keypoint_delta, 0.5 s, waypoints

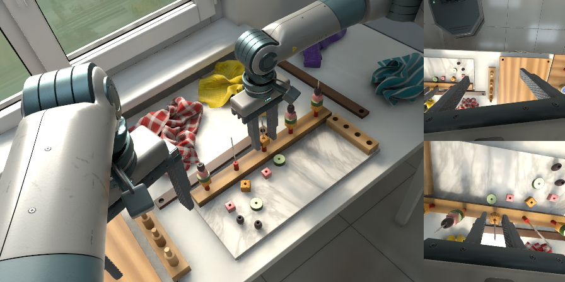R 21 704 589, 0 100 0, -82 0 -57, 39. L -162 479 245, 0 100 0, -70 0 -71, 128. Camera 780, -12 76 64, 99 15 0

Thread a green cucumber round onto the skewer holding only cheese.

R513494479498499506498500506 L500500500
